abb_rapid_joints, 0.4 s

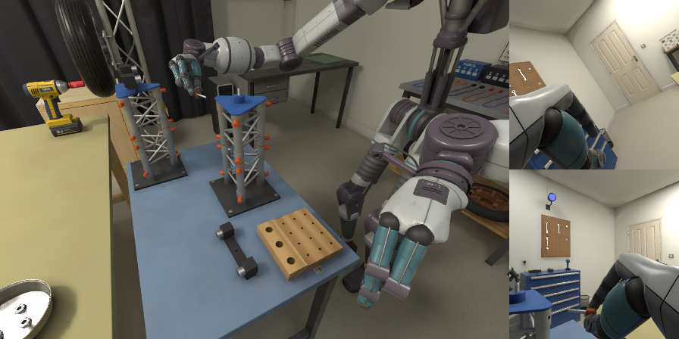R joints 40 43 -21 84 120 -60 -39, 711 -238 1040, -5 78 -63, 68 49 54, 1, tips 22 42 153, 24 72 155, 9 56 79. L joints 30 72 -49 126 -16 -77 99, 600 439 974, 50 28 -82, -71 -41 -57, 10, tips 21 -36 153, 23 -80 155, 8 -54 93. Torso joints 546. Base. Camera 797 528 1283, -29 -75 -60, -93 36 -1
T_ROB_R: MoveAbsJ [40.1,43.1,-20.7,83.8,120.5,-60.2,-39.0], vmax, fine, tool0;
T_ROB_R: g_MoveTo 0.9;
T_ROB_R: Set_thumb [22.2,42.4,152.9];
T_ROB_R: Set_index [24.1,72.0,154.8];
T_ROB_R: Set_middle [8.8,55.5,78.6];
T_ROB_L: MoveAbsJ [30.1,71.8,-48.9,126.3,-16.1,-77.1,98.7], vmax, fine, tool0;
T_ROB_L: g_MoveTo 10.4;
T_ROB_L: Set_thumb [21.1,-36.1,153.5];
T_ROB_L: Set_index [23.4,-79.9,154.7];
T_ROB_L: Set_middle [8.4,-54.0,92.6];
Set_torso [546.3];
Set_base [0.0,0.0,0.0];

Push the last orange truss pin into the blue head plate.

T_ROB_R: MoveAbsJ [37.1,42.9,-21.0,85.9,121.0,-58.7,-35.5], vmax, fine, tool0;
T_ROB_R: g_MoveTo 0.0;
T_ROB_R: Set_thumb [24.2,50.4,150.8];
T_ROB_R: Set_index [24.9,64.5,152.6];
T_ROB_R: Set_middle [8.8,55.6,78.6];
T_ROB_L: MoveAbsJ [30.2,71.7,-49.0,126.3,-16.1,-77.1,98.6], vmax, fine, tool0;
T_ROB_L: g_MoveTo 10.6;
T_ROB_L: Set_thumb [21.3,-36.2,153.5];
T_ROB_L: Set_index [23.3,-79.8,154.6];
T_ROB_L: Set_middle [8.0,-54.3,92.2];
Set_base [-0.1,0.0,0.0];
